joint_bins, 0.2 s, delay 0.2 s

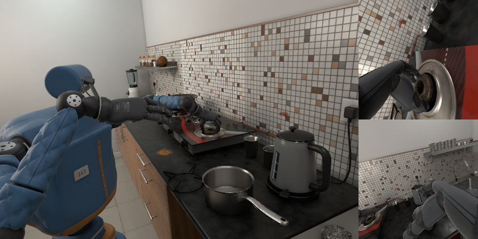R joints 87 39 -37 124 -109 71 -93, 489 -47 352, 4 83 -56, 97 10 21, 96, tips 17 -13 122, 29 106 124, 6 107 125, -18 107 121. L joints 91 86 -76 115 45 -81 39, 508 554 105, -5 44 -89, -96 -28 -8, 63, tips 16 -6 124, 27 -88 125, 6 -82 125, -15 -78 121. Torso joints 252. Camera 839 -632 525, -38 88 -28, 92 38 -8

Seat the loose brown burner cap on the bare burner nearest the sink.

128 128 128 128 128 128 128 255 128 128 128 128 128 128 128 128 128 128 128 128 128 128 128 128 128 128 128 224 128 133 128 129 123 128 128 121 128 127 120 128 128
